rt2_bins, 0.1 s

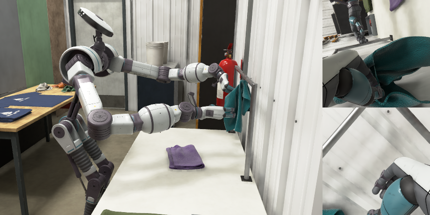R 905 -239 1076, 60 79 -14, 80 -60 0, 36, tips 21 30 153, 30 86 154, 6 86 154. L 1004 43 1110, 87 -24 -44, 29 95 7, 0, tips 30 -58 152, 26 -75 157, 7 -53 149. Base. Camera 757 -1805 1502, -13 96 -26, 99 14 0

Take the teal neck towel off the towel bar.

0 132 136 127 127 128 130 179 128 128 128 128 128 128 128 128 128 128 130 131 132 128 128 255 128 128 128 128 128 128 128 128 128 128 128 128
